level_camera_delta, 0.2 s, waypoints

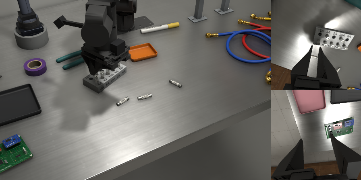R -390 491 435, -1 100 4, 84 -2 54, 75. L -99 539 692, 1 100 -3, 62 2 78, 19. Camera 610, 1 66 75, 100 -1 0

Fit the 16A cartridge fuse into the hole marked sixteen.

L500505504502500500500
